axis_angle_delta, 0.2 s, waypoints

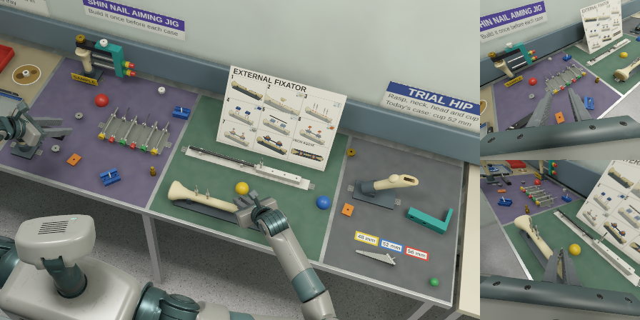R 581 -253 107, 53 53 -66, 71 -70 0, 10. L 582 355 233, 68 -36 -65, -46 -89 0, 42. Base. Camera -264 -429 1635, 54 12 -83, 30 -95 6

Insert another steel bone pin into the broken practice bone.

right position: 0.0 -0.1 -1.2; gripper: 0.0
left position: 0.0 0.0 0.0
base: 0.0 0.0 0.0
